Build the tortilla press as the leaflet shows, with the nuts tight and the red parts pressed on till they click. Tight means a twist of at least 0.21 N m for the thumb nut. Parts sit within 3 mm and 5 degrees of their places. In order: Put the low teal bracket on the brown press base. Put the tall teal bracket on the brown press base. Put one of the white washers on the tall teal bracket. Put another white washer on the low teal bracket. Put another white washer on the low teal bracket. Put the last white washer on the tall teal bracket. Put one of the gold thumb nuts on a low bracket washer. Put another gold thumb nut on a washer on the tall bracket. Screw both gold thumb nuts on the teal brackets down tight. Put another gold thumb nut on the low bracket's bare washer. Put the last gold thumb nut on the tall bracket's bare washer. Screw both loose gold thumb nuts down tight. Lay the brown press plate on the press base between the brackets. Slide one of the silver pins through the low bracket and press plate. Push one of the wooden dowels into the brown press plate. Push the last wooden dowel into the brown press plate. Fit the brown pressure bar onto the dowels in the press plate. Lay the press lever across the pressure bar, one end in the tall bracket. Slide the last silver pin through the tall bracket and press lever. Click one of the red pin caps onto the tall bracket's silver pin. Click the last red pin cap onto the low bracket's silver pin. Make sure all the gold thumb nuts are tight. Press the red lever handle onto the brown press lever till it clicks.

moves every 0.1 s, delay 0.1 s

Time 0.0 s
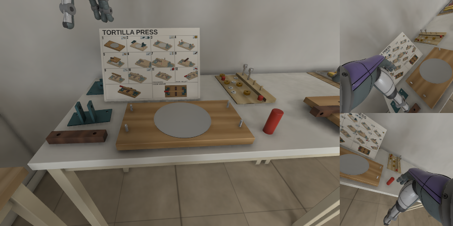C536 R570520298500600500524500597096t515488623i521606624m504606625r487607622e619505233 L463502341500600500475500403096t515512623i521394624m504394625r487393622e406501289

hold
R500497500e500502504 L500497500e502501503
R500490499e499503510 L500490499e506502509
R500483499e498499513 L500482499e510499513
R500477500e497493512 L500476500501500500500e512493512
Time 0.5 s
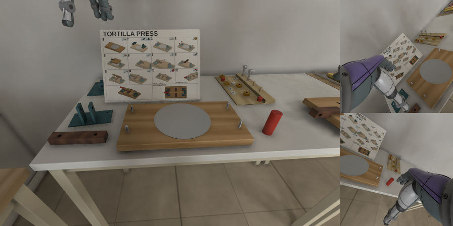C536 R570519298500600500524500597096t515488623i521606624m504606625r487607622e619508236 L463501341500600500475500403096t515512623i521394624m504394625r487393622e407504292

R500474500501500500500e496489512 L500474500e513490510
R500474500e496487510 L500474499e513487509
R500477500e496485507 L500478500e510486506
R500479500e496485506 L500480500e508485504
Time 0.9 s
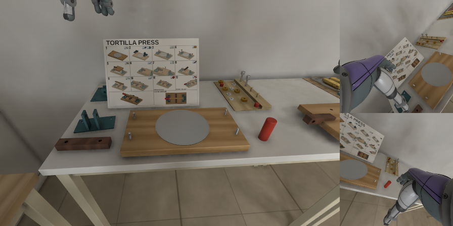C536 R571517300500600501524499597096t515488623i521606624m504606625r487607622e618513243 L464499343500600501475501403096t515512623i521394624m504394625r487393622e413509298

R500482500e497487505 L500482501e505485502
R500486501499500500500e498488503 L500486501499500500500e501484499
Re498496504 L500496502
R500501501
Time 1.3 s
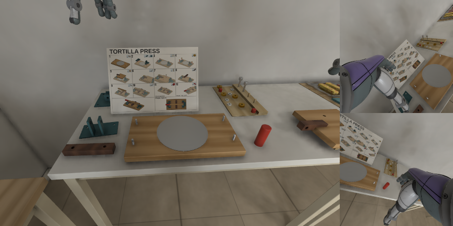C536 R572519303500600500525500597096t515488623i521606624m504606625r487607622e617517247 L465502345500600500475500403096t515512623i521394624m504394625r487393622e416512302

hold
hold
hold
hold
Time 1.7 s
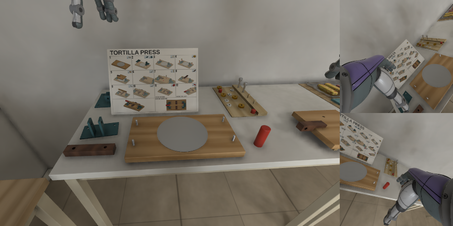C536 R572521303500600500525500597096t515488623i521606624m504606625r487607622e617517248 L465503346500600500475500403096t515512623i521394624m504394625r487393622e415512301

hold
Li501500500m501500500r500516501
Li502500500r500543492
Li502500500m502500500r502562465
Lr503548448
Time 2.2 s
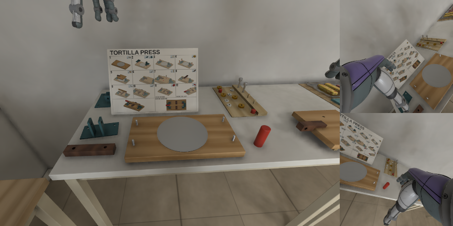C536 R572521303500600500525500597096t515488623i521606624m504606625r487607622e617517248 L465503346500600500475500403096t515512623i522395624m505394625r487424619e415512301

hold
hold
Lr500501493
Lr500500495
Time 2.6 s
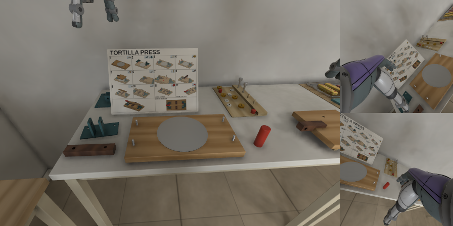C536 R572520303500600500525500597096t515488623i521606624m504606625r487607622e617517248 L465503346500600500475500403096t515512623i523394624m506394625r490460570e415512301

B505498504
B516495513
B529492524
R502502505 L503502505 B541489534
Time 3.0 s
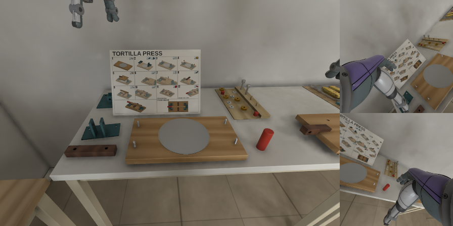C536 R572520303500600501525499597096t515488623i521606624m504606625r487607622e618518249 L465502346500600501475501403096t515512623i523394624m506394625r490460566e416512302

B550487541
B556485546
B559484549
B560484550
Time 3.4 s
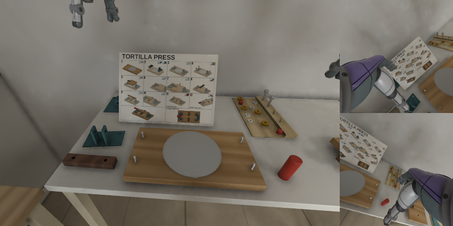C536 R572520303500600500525500597096t515488623i521606624m504606625r487607622e616517243 L465503346500600500475500403096t515512623i523394624m506394625r490460566e415512300

B557486548
B549488541
B541489535
B529492525
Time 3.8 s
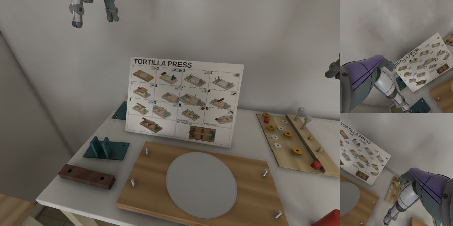C536 R572521303500600500525500597096t515488623i521606624m504606625r487607622e617517247 L465503346500600500475500403096t515512623i523394624m506394625r490460566e415511301

B517495515
hold
hold
hold
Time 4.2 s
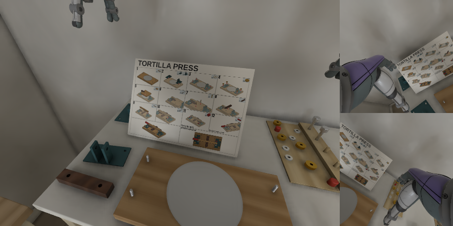C536 R572521303500600500525500597096t515488623i521606624m504606625r487607622e617517248 L465503346500600500475500403096t515512623i523394624m506394625r490460566e415511301

hold
hold
hold
hold
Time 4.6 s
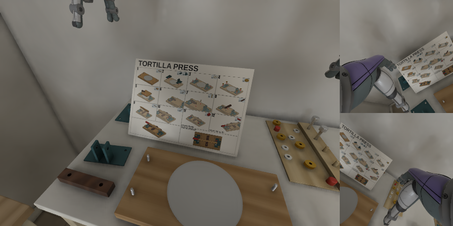C536 R572521303500600500525500597096t515488623i521606624m504606625r487607622e617517247 L465503346500600500475500403096t515512623i523394624m506394625r490460566e415512301

hold
hold
hold
L500504512t500496501i501507501m500504500e498497498
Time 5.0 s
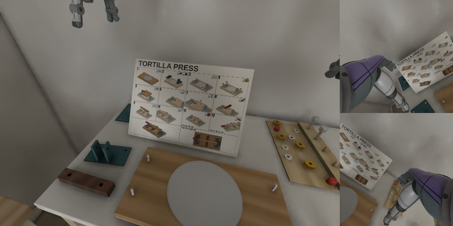C536 R572520303500600500525500597096t515488623i521606624m504606625r487607622e617517248 L465503346500600500475500403096t515512623i523394624m506394625r490460566e415512301

L499508525t500490501i501513501m500510500e496495496
L497512540500499500500t500489501i500514501m500512500e501495499
L496517551t500487500i500511500m500512500
L496527554t500495500i500504500m500505500
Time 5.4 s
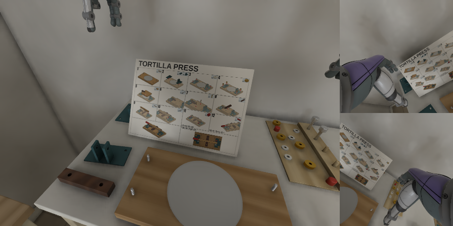C536 R572520303500600500525500597096t515488623i521606624m504606625r487607622e617517248 L464508362500600499476499403077t515500624i524410626m506406625r490460566e417510302

L495537552t500494500i500503500m500505500
L494543547501499500500t500495500m500502500
L494548543t500484500i499507500m500507500r500499498
L495552539t500499500i500500499m500501500r500499500
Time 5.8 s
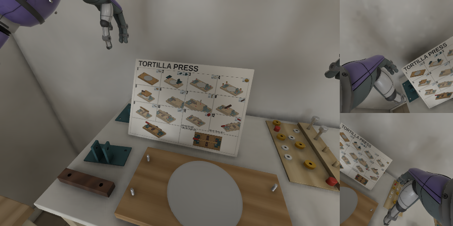C536 R572521303500600500525500597096t515488623i521606624m504606625r487607622e617517248 L461526383500600499477499403064t515491624i524414626m506411625r490460565e422517306

L496554535i500499500m500501500r500500501
L496556532
L496558528
L497562524501499500500
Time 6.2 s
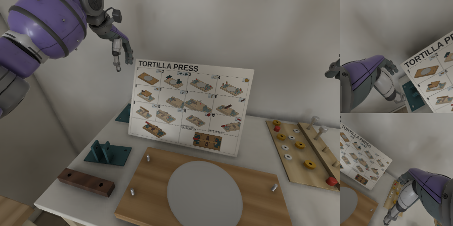C536 R572521303500600500525500597096t515488623i521606624m504606625r487607622e617517248 L459550397500600499477499403066t515493624i524413626m506412625r490460566e426527309

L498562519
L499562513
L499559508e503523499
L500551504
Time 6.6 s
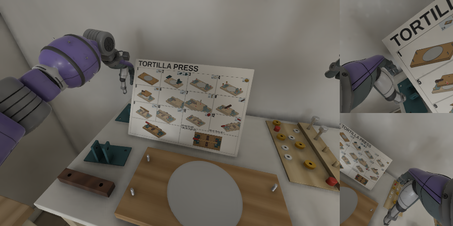C536 R572521303500600500525500597096t515488623i521606624m504606625r487607622e617517248 L458573403500600500478500402066t515494624i523413626m506412625r490460566e429536310

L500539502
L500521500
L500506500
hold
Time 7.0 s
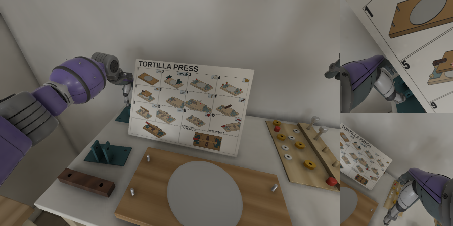C536 R572521303500600500525500597096t515488623i521606624m504606625r487607622e617517248 L458587403500600500478500403066t515494624i523413626m506412625r490460566e430543309

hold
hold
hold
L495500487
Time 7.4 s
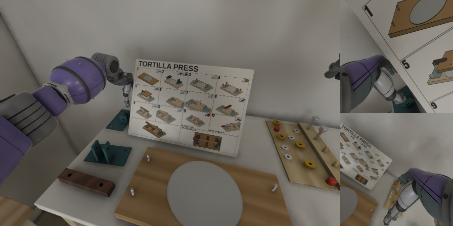C536 R572521303500600500525500597096t515488623i521606624m504606625r487607622e617517248 L458587403500600500478500402066t515494624i523413626m506412625r490460566e430543309

L490500473
L486500467500501500500
L488500468
L493500481
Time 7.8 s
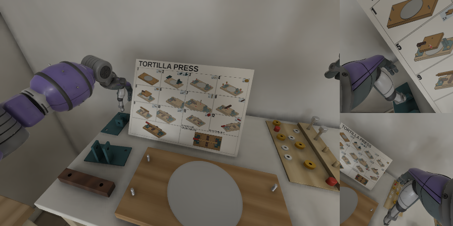C536 R572521303500600500525500597096t515488623i521606624m504606625r487607622e617517248 L454587393500600501477501403066t515494624i523413626m506412625r490460566e418545303

L498501493
hold
L500500500
hold
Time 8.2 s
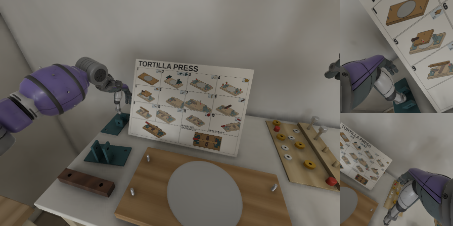C536 R572521303500600500525500597096t515488623i521606624m504606625r487607622e617517248 L453587389500600500477500403066t515494624i523413626m506412625r490460566e412546299

hold
L497500494500501500500
L494500488
L492500485500501500500
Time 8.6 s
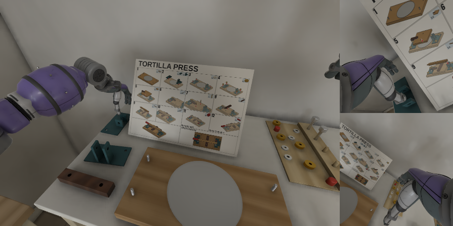C536 R572521303500600500525500597096t515488623i521606624m504606625r487607622e617517248 L452587387500600500476500403066t515494624i523413626m506412625r490460566e411546299

L493500486
L496500491499501500500
hold
hold
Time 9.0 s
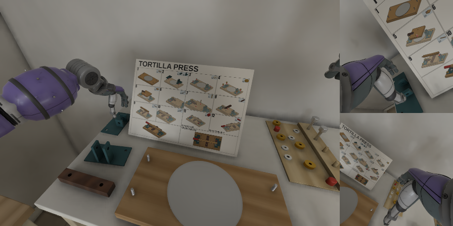C536 R572521303500600500525500597096t515488623i521606624m504606625r487607622e617517248 L450587383500600500475500403066t515494624i523413626m506412625r490460566e406546295

hold
L500508500
L500515500e498501498
L499517500501500500500e498502498
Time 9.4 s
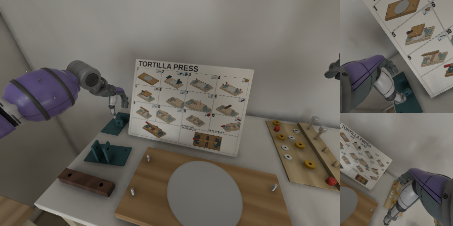C536 R572521303500600500525500597096t515488623i521606624m504606625r487607622e617517248 L450589383500600499475499403066t515494624i523413626m506412625r490460566e406546295

L499515500
L500513499
L500512499
L500510500
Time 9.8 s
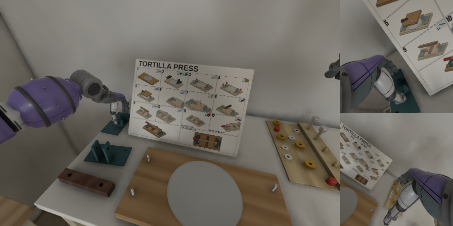C536 R572521303500600500525500597096t515488623i521606624m504606625r487607622e617517248 L450595383500600501475501403066t515494624i523413626m506412625r490460566e406548294

L500507500
L500503500
hold
hold
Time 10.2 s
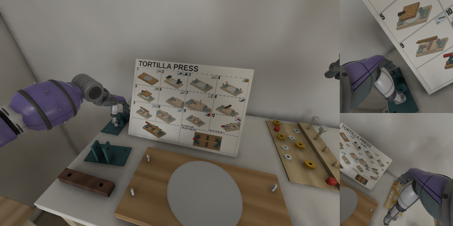C536 R572521303500600500525500597096t515488623i521606624m504606625r487607622e617517248 L450598383500600501475501403066t515494624i523413626m506412625r490460566e406549294

Lt500497500i500502500m500503500
Lt500495500i500504500m500505500
Lt500495500i500504500m500505500
Lt500495500i500504500m500505500
Lt500496500i500504500m500505500
Lt500496500i500505500m500505500
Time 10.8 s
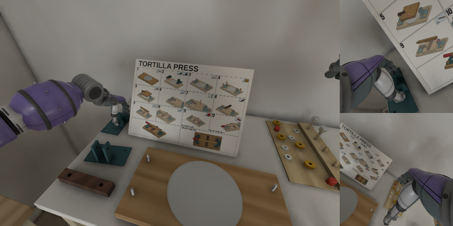C536 R572521303500600500525500597096t515488623i521606624m504606625r487607622e617517248 L450598383500600501475501403057t515489624i523417626m506418625r490460566e406549294

Lt500496500i500505500m500505500
Lt500496500i500505500m500505500
Lt500496500i500505500m500505500
Lt500496500i500505500m500499500
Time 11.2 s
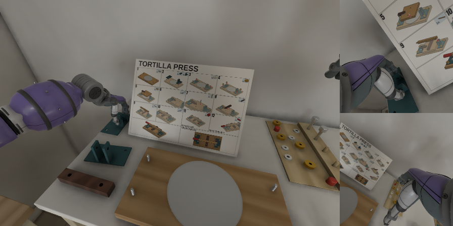C536 R572521303500600500525500597096t515488623i521606624m504606625r487607622e617517248 L450598383500600501475501403046t515484624i523423626m506423625r490460566e406549294

Lt500501500i500506500
Lt500487498i500506499m500507498r500500498
Lt502473494i499512497m500515496r500500497
Lt504462488i498517495m500519494
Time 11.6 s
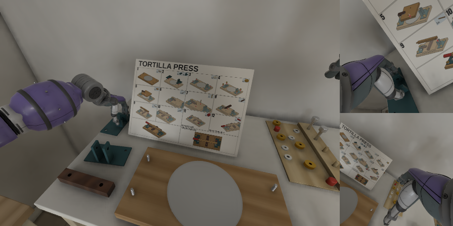C536 R572521303500600500525500597096t515488623i521606624m504606625r487607622e617517248 L450598383500600501475501403044t515484624i524426626m506424625r490460566e406549294

Lr500500497
Lt504462487i498519495m499518494r500500497
Lr500500497
Lt503463488r500500497
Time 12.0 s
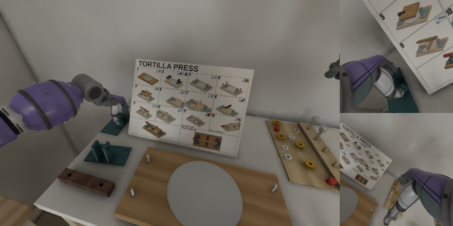C536 R572521303500600500525500597096t515488623i521606624m504606625r487607622e617517248 L450598383500600501475501403040t515481624i524427625m506426625r490460562e406549294

hold
L500499500r500499497
L500493500
L500485500
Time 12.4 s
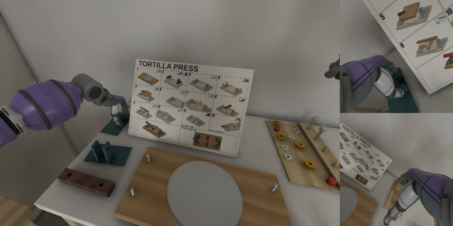C536 R572521303500600500525500597096t515488623i521606624m504606625r487607622e617517248 L450598382500600500475500403040t515481624i524427625m506426625r490459558e406549294

L499475497r500499498
L498466493
L496462485
L494462476r499499499
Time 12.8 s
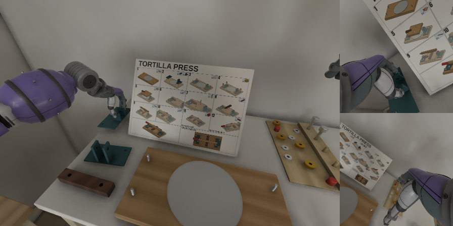C536 R572521303500600500525500597096t515488623i521606624m504606625r487607622e617517248 L449586380500600501475501403040t515481624i524427625m506426625r490458556e404546293

L492465469
L491468466
L491471465
L492472466
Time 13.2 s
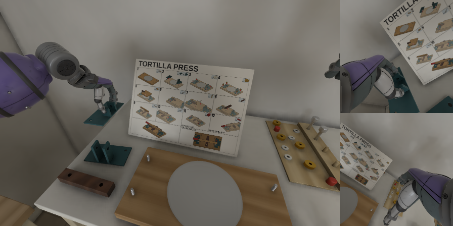C536 R572521303500600500525500597096t515488623i521606624m504606625r487607622e617517248 L446572367500600501475501403040t515481624i524427625m506426625r489457555e395539286

L493474471
L494480478
L497489488
L499496496
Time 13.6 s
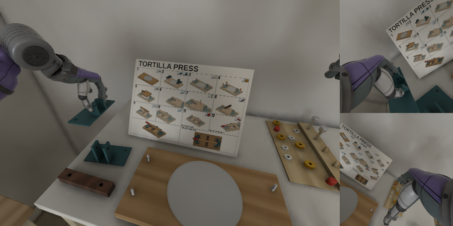C536 R572521303500600500525500597096t515488623i521606624m504606625r487607622e617517248 L443562356500600501475501403040t515481624i524427625m506426625r489457555e389534278

hold
L500499501
hold
B499498501
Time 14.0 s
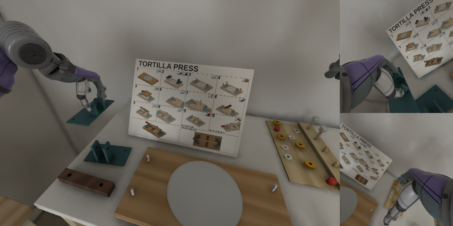C536 R572521303500600500525500597096t515488623i521606624m504606625r487607622e617517248 L443562355500600501475501403040t515481624i524427625m506426625r489457555e389534277

B498493504
B496488507
B495484510
B494479513
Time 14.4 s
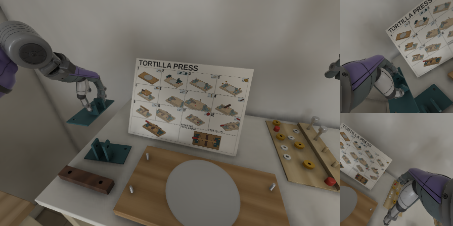C536 R572521303500600500525500597096t515488623i521606624m504606625r487607622e617517248 L443562355500600500475500403040t515481624i524427625m506426625r489457555e388534278

B493475515
B492472517
B491469519
B490467520
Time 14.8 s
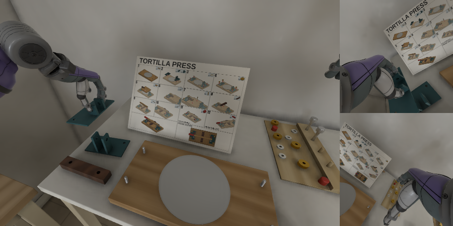C536 R572521303500600500525500597096t515488623i521606624m504606625r487607622e617517248 L443562355500600501475501403040t515481624i524427625m506426625r489457555e389534277

B490465521
B489463522
B489463522
B489463523
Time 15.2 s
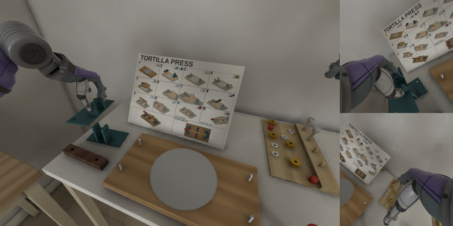C536 R572521303500600500525500597096t515488623i521606624m504606625r487607622e617517248 L443562355500600501475501403040t515481624i524427625m506426625r489457555e388534277

B490464522
B490465522
B490467520
B491469518
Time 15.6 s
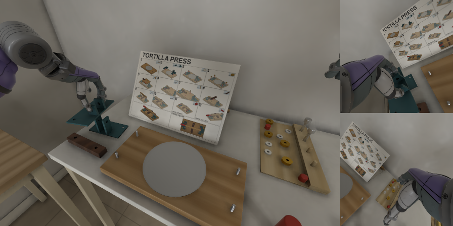C536 R572521303500600500525500597096t515488623i521606624m504606625r487607622e616517248 L443562355500600501475501403040t515481624i524427625m506426625r489457555e387534279

B492472516
B493476515
B494480513
B495484510
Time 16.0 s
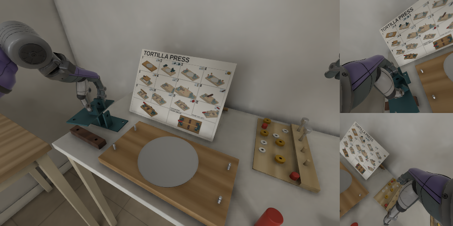C536 R572521303500600500525500597096t515488623i521606624m504606625r487607622e616517248 L443562355500600501475501403040t515481624i524427625m506426625r489457555e388534278

B497488507
B498493504
hold
hold
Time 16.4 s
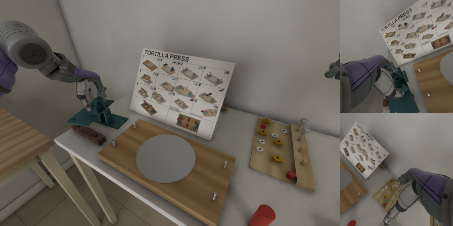C536 R572521303500600500525500597096t515488623i521606624m504606625r487607622e617517248 L443561355500600501475501403040t515481624i524427625m506426625r489457555e388534277

L508506499500502500500
L520513497500505500500
L531520495500509500500
L538525494500511500500
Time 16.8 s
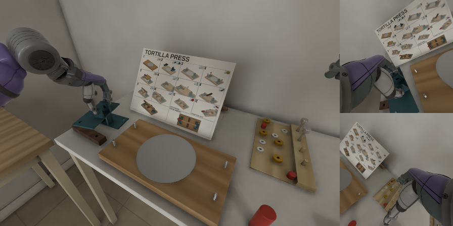C536 R572521303500600500525500597096t515488623i521606624m504606625r487607622e617517248 L448565355500600501470501405040t515481624i524427625m506426625r489457555e389535278

L540527494500512500500
L540526493499512500500
L532521495500509500500
L524516496500506500500
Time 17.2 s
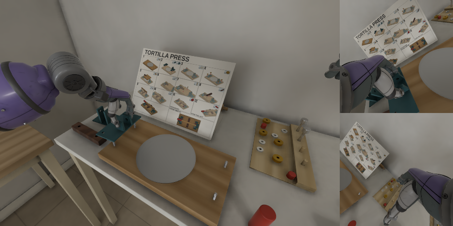C536 R572521303500600500525500597096t515488623i521606624m504606625r487607622e617517248 L465577352500600500454500411040t515481624i524427625m506426625r489457555e395541284

L512508498500503500500
L503502499
hold
hold
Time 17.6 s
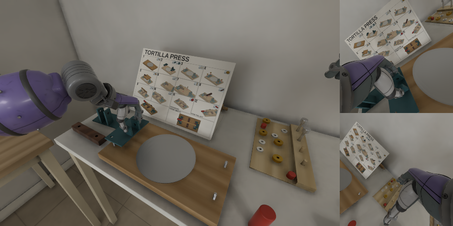C536 R572521303500600500525500597096t515488623i521606624m504606625r487607622e617517248 L470580351500600500450500413040t515481624i524427625m506426625r489457555e397544287

L502503497501500503500
L504506495502500506500
L504505497502500505500
L501503501
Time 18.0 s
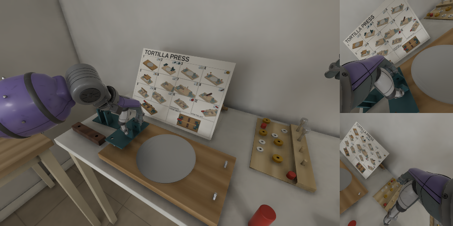C536 R572521303500600500525500597096t515488623i521606624m504606625r487607622e617517248 L471582350495600502450499413040t515481624i524427625m506426625r489457555e398545288

L499503501
L499503501
L499502502
L500502502
